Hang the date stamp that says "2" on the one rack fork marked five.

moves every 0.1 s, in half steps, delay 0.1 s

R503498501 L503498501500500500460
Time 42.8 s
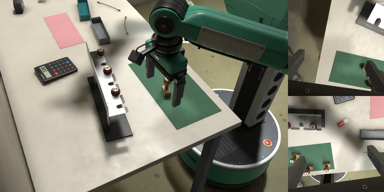C545 R459611487500600500448500585110e490568575 L514634390500600500448500585110e604593369

L493504511497502505460
L480512521495506510460
L463524540492510515460
L447534555492512520500
L437542565490514522500
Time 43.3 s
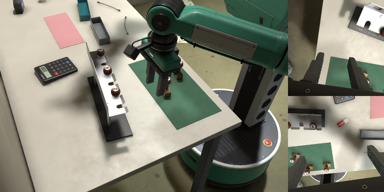C545 R459611487500600500448500585110e490568575 L506640398489599495453499588042e600596370

L433542571489514525500
L435540570489514525500
L438538567489514525500
L450532554490512522500
L466520537492510520500
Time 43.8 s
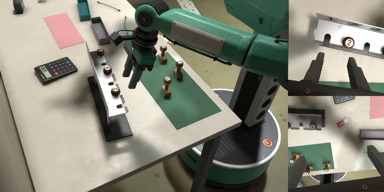C545 R459611487500600500448500585110e490568575 L488651415467594488465500594042e588601377

L483508518496506514500
L496502508
hold
L502498499
hold
hold
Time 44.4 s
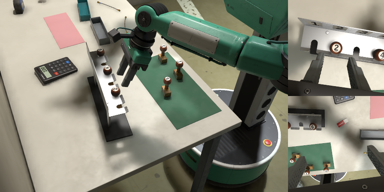C545 R459611487500600500448500585110e490568575 L486652418462591487468500595042e587602378

hold
L504496501
hold
L504496499
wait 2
L493512498498500501500
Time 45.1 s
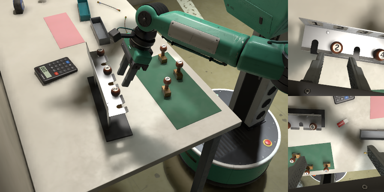C545 R459611487500600500448500585110e490568575 L486652418462591487468500595042e588602377

L484526497
L482534496
L483532493
L487528494
L491524497
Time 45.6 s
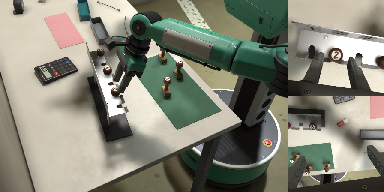C545 R459611487500600500448500585110e490568575 L481660416462591487468500595042e584607379

L493520498
L493518498
L497510499
L502502499
hold
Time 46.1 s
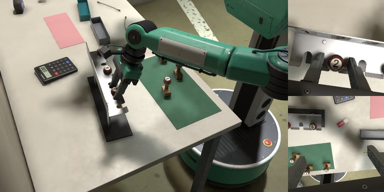C545 R459611487500600500448500585110e490568575 L479665416461591487468500595042e583609380

hold
L502498499500500500460
L502498499500500500460
L503498501500500500460
L503498501500500500490
L504496501500500500490
L507488502500500500490
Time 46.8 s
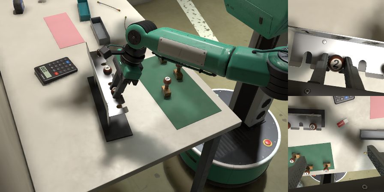C545 R459611487500600500448500585110e490568575 L479665416462591487468500595029e583609380

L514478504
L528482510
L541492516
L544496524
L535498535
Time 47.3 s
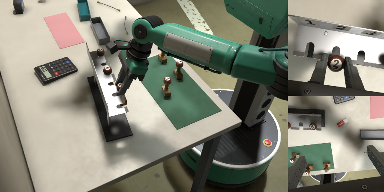C545 R459611487500600500448500585110e490568575 L486662418461591486468500595028e587607377

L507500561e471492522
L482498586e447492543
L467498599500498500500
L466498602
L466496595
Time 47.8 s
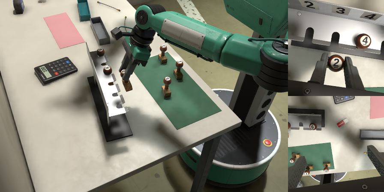C545 R459611487501600500448500585110e490569575 L483662439462591486467500594028e574605389

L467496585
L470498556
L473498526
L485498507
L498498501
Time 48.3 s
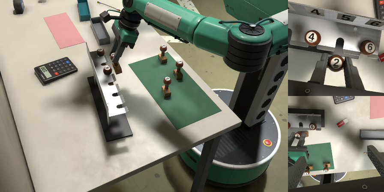C545 R459611487500600500448500585110e490569575 L474662455462591486467500594028e564606400

hold
hold
L488500496496502512500
L474502492490502522500
L472502490493502517500
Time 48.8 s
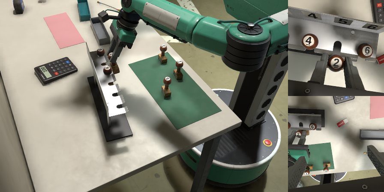C545 R459611487500600500448500585110e490569575 L472662454456589484468501595028e564606400

L475502489497500509500
L482508491
L490512495
hold
hold
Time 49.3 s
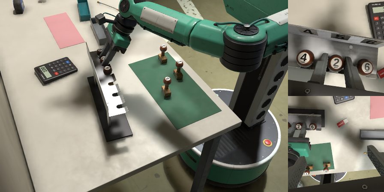C545 R459611487500600500448500585110e490569575 L466665452451585482467501595028e563608402

hold
L504500499500500500514
hold
hold
hold
L507488502
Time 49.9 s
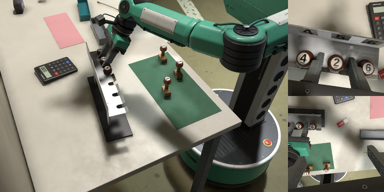C545 R459611487500600500448500585110e490569575 L466665452451585482468501595042e563608402

L516474505
L525458506
L530448509
L535440512
L540430514
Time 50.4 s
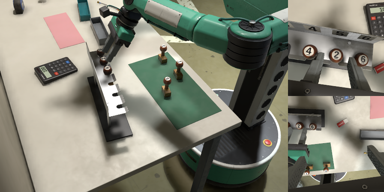C545 R459611487500600500448500585110e490569575 L472655454451585482468501595042e566601399

L537436511
L528452508
L516472505
hold
hold
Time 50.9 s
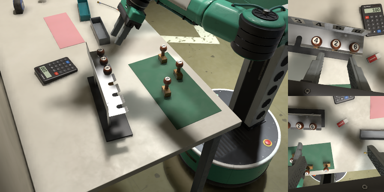C545 R459611487500600500448500585110e490569575 L478643457451585482468501595042e568595398

L502498499
hold
hold
hold
hold
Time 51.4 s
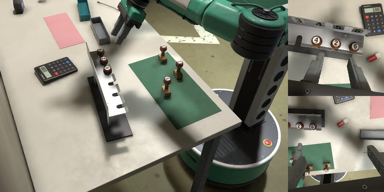C545 R459611487500600500448500585110e490569575 L478643457451585482468501595042e568595398

hold
hold
hold
hold
hold
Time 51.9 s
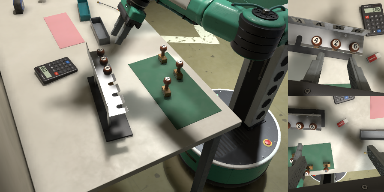C545 R459611487500600500448500585110e490569575 L478643457451585482468501595042e568595398

done
